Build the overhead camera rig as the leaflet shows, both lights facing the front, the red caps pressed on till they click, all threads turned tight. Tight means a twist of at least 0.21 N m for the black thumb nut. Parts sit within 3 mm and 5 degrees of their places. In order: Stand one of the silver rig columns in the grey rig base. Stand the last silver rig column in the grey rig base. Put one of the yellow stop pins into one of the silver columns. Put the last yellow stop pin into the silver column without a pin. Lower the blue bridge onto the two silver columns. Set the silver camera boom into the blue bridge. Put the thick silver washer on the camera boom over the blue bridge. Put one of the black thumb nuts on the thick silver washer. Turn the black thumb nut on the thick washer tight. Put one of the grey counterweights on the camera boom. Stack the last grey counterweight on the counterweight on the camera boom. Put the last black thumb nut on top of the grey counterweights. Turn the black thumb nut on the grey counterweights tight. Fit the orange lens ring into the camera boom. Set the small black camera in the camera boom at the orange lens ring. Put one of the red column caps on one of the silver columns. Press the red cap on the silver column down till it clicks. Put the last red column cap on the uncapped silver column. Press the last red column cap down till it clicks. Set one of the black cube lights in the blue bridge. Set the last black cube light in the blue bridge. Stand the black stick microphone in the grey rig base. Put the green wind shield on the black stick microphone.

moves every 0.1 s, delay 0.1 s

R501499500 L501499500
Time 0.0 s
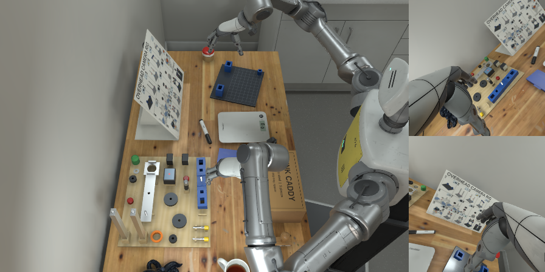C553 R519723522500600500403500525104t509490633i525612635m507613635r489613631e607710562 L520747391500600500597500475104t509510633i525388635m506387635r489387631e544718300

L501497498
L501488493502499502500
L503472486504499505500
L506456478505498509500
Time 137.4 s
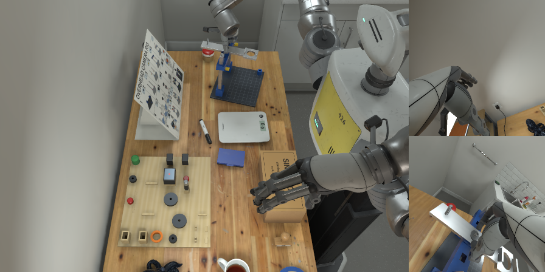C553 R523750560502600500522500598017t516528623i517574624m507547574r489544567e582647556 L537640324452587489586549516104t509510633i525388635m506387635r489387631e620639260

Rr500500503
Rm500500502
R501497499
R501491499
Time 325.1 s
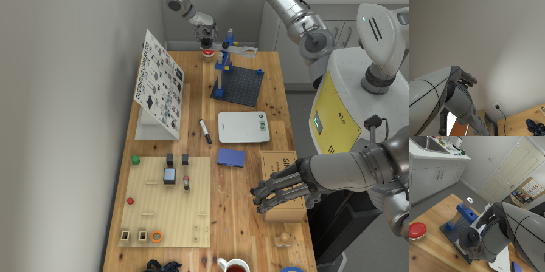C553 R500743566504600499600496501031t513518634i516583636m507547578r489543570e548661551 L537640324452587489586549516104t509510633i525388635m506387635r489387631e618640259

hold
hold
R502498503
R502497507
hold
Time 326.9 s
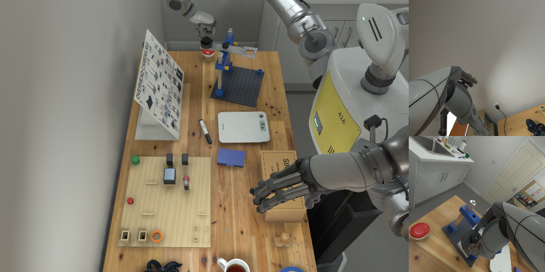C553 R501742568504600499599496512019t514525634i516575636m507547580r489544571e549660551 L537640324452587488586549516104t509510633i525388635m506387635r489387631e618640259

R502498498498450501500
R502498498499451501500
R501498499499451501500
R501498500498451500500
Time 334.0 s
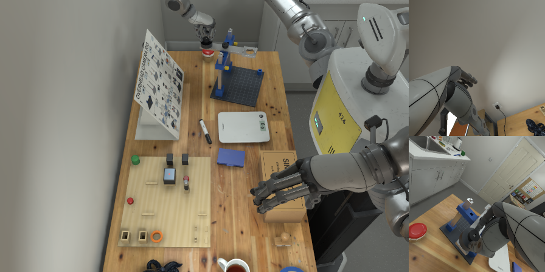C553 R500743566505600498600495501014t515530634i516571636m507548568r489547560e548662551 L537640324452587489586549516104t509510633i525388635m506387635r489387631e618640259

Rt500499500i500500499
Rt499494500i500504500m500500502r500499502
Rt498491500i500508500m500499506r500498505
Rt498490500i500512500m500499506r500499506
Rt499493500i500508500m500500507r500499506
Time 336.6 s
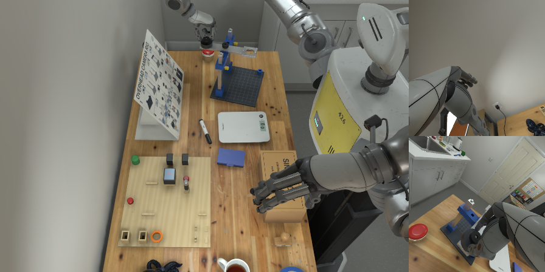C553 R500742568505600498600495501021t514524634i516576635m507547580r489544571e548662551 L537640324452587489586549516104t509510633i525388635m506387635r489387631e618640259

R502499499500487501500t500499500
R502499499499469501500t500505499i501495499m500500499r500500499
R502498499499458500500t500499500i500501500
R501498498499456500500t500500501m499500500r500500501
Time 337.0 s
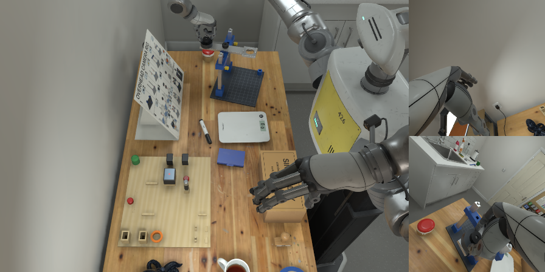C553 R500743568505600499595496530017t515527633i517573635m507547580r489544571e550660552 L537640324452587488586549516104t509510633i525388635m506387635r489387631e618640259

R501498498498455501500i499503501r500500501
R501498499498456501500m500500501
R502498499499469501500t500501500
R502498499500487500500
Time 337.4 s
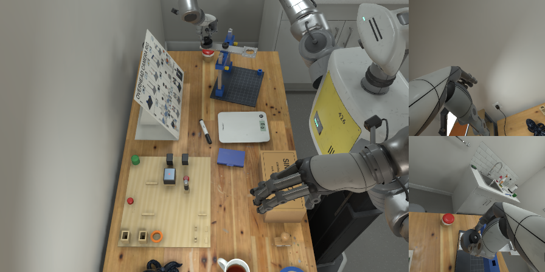C553 R500742568505600499558498581021t514525635i516576636m507547580r489544571e558654554 L537640324452587489586549516104t509510633i525388635m506387635r489387631e618640259

R501499499500497500500
hold
hold
hold
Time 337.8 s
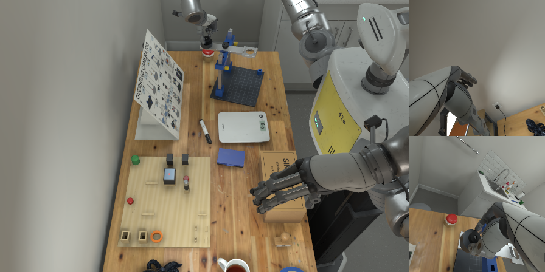C553 R500742568505600499553498585020t514525634i516576636m507547580r489544571e560653554 L537640324452587489586549516104t509510633i525388635m506387635r489387631e618640259

R502499498
hold
R501499498
hold
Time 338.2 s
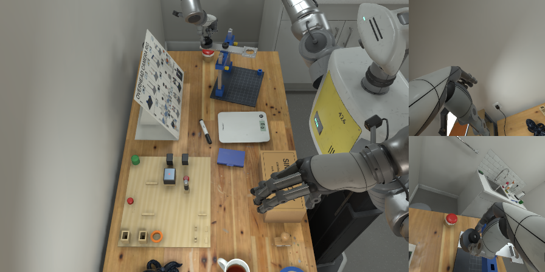C553 R500742567505600499554498584020t514525634i516576636m507547580r489544571e560653554 L537640324452587489586549516104t509510633i525388635m506387635r489387631e618640259

hold
Rt500502500i500498500
Rt501505500i500495500
Rt501506500i500494500
Rt501505500i500494500
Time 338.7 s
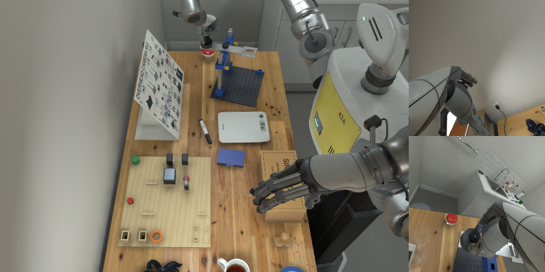C553 R500743567505600499554498584017t515527634i516574636m507547580r489544571e560653554 L537640324452587489586549516104t509510633i525388635m506387635r489387631e618640259

Rt500500499i500494500
Rt500509498i501491498m500500499r500500499
Rt502521494i503480493m500500497r500500497
Rt503532488i505471487m500500496
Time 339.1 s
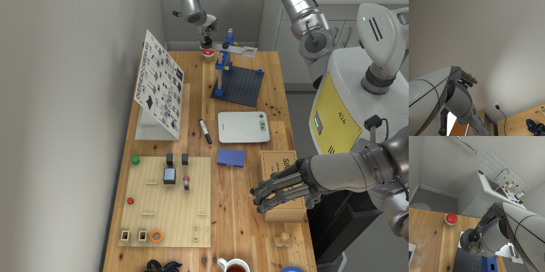C553 R500743567505600499554498584013t515529634i516570636m507547580r489544571e560653554 L537640324452587489586549516104t509510633i525388635m506387635r489387631e618640259

Rt503532488r500500497
R501498499501505500500t504533487i503470487m500500497r500500497
R500498501501511501500t504532488m500500497r500500497
R498498501500511501500t505532488m500500497r500500497
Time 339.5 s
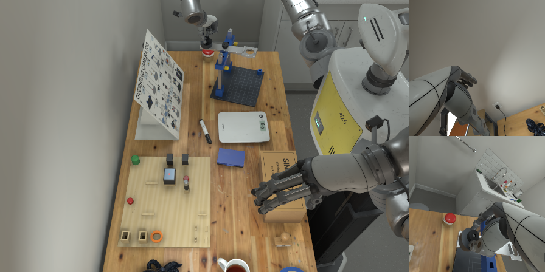C553 R501742567505600500558498582010t515531634i522568636m507547575r489544567e559653554 L537640323452587489586549516104t509510633i525388635m506387635r489387631e618640259

R500499500t505532488m500500497r500501497
Rt505533488i505471488m500500497r500501497
R502498499501500500500t505533488m500500497r500501497
Rt505532487m500500497r500501497
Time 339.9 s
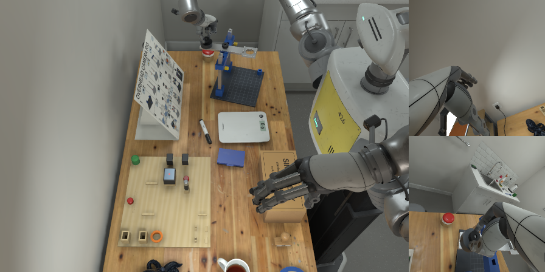C553 R500743567504600499564498577011t515531634i519569636m507547571r489545563e558654554 L537640324452587489586549516104t509510633i525388635m506387635r489387631e618640259

Rt505532488i501470487m500501497
R500498501500511500500
R500498501501527500500r500501499
R501499500502537500500
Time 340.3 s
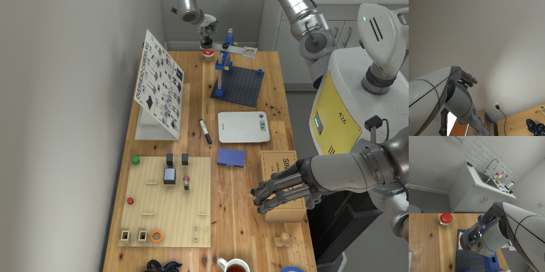C553 R500742567504600499572498569011t515531634i516569636m507548568r489545561e557655554 L537640324452587489586549516104t509510633i525388635m506387635r489387631e618640259

R501499500502539499500
R502498500501539499500e483512495
R502498500502539500500
R501498500502528500500
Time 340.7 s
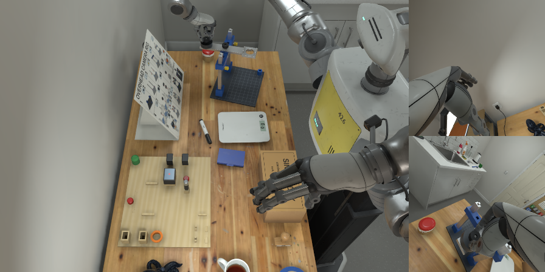C553 R500742567505600499598496519011t515532634i516569636m507548568r489546560e550660552 L537640324452587489586549516104t509510633i525388635m506387635r489387631e617640259

R501499500500513500500
hold
R502498499500500500500
hold
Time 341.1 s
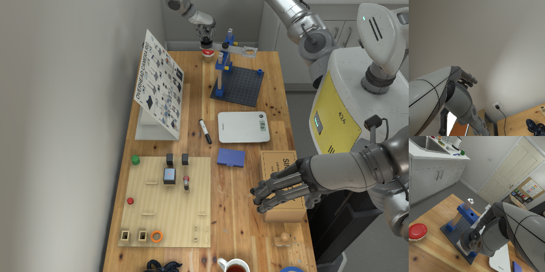C553 R500743567505600499600495500011t515532634i516569636m507548568r489546560e548662551 L537640324452587489586549516104t509510633i525388635m506387635r489387631e617640259

hold
Rt505529490i505473489
Rt502513496i502487496
Rt500499500i499500500
Ri499500500
Ri500501500
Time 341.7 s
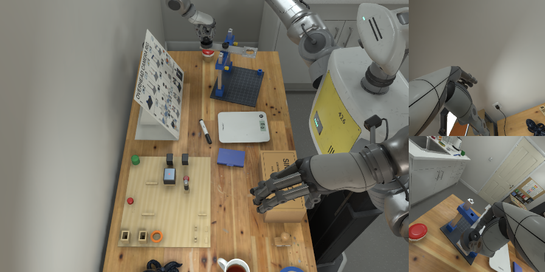C553 R500743567505600499600495500013t515530634i516571636m507548568r489546560e548662551 L537640324452587489586549516104t509510633i525388635m506387635r489387631e617640259

Rt500500499
R501499499t500499500i500501500
Rt499495500i500505500m500500502r500499502
Rt499495500i500506499m500500504r500499505
Rt499497500i500504500m500499504r500497507
Ri500501500m500500506r500498507
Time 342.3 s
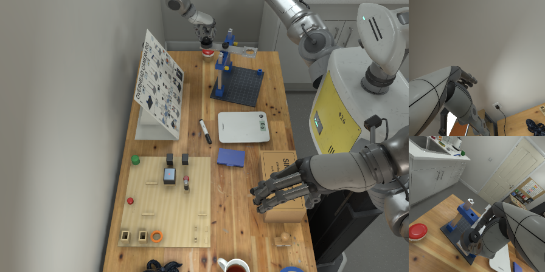C553 R500743567505600499600495500020t514525634i516575636m507548570r489545562e548662551 L537640324452587489586549516104t509510633i525388635m506387635r489387631e617640259

Rt500501500i500499500m499500507r500499506
R501499499500499500500m499500506r500500504
R501499499500485500500m500499504
R502499499499466501500m500500502r500500501
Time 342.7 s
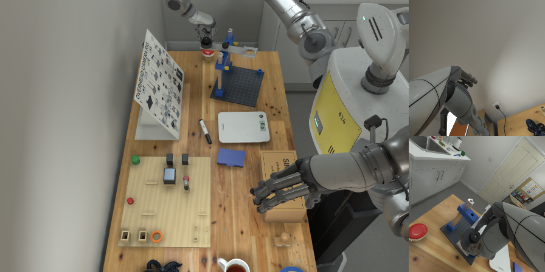C553 R500743567505600499600495501021t514525634i516576636m507548577r489543570e548662551 L537640324452587489586549516104t509510633i525388635m506387635r489387631e617640259

R502498499498455501500m500500502
R502497498498451501500
R502498499499451501500
R502499499499451501500
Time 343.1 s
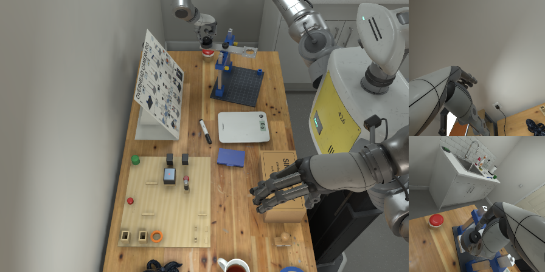C553 R500743567504600499582497557020t514525634i516576635m507547580r489543571e554657553 L537640324452587488586549516104t509510633i525388635m506387635r489387631e617640259

R501499499498451500500
R501498499498451501500
R502499500498451501500
R503499500498451501500
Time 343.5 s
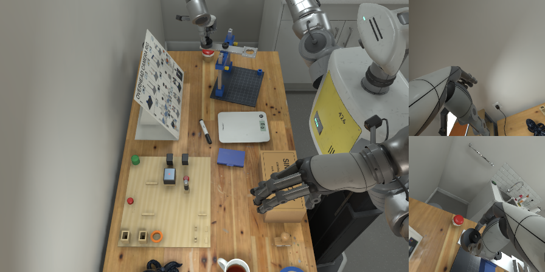C553 R500743567505600499523499597020t514525634i516576635m507547580r489543571e566649555 L537640324452587489586549516104t509510633i525388635m506387635r489387631e617640259

R502498499498451501500
R502498499497451502500e536483498
R502499500497453502500
R502500500497455502500
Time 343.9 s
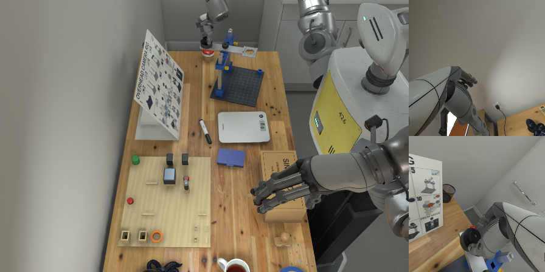C553 R500743567505600500452502588020t514525634i516576635m507547580r489543571e581641555 L537640324452587489586549516104t509510633i525388635m506387635r489387631e617640259

R502499501498465501500
R501498502498483502500
hold
hold
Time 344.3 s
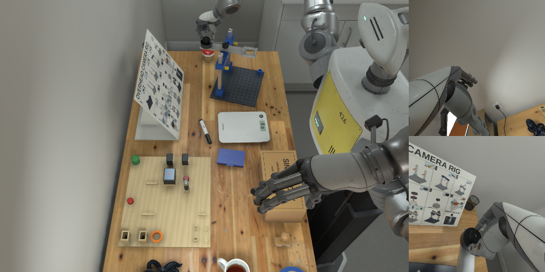C553 R500743567505600500416504554020t514525634i516577635m507547580r489543571e587638554 L537640324452587489586549516104t509510633i525388635m506387635r489387631e617640259

hold
hold
hold
hold
R501498500
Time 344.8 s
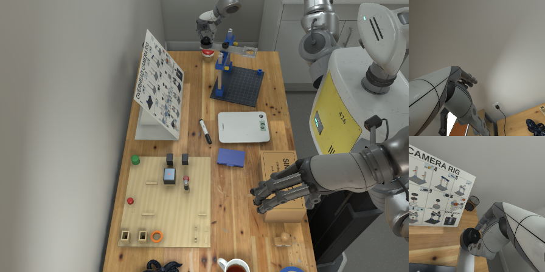C553 R500743567504600499416504554020t514525634i516577635m507547580r489543571e588638554 L537640324452587489586549516104t509510633i525388635m506387635r489387631e617640259

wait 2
R502499499
Rt500502500i500498500
Rt501505500i500495500
Rt501505500i500495500
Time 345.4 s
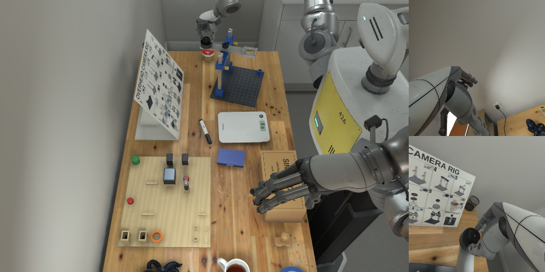C553 R500743567504600499416504554020t514526634i516576635m507547580r489543571e588637554 L537640324452587489586549516104t509510633i525388635m506387635r489387631e617640259

Rt501505500i500495500
Rt501504500i500494500
Rt500500499i500498500
Rt501510497i502489497m500500499r500500499
Rt502522493i504478492m500500496r500500497
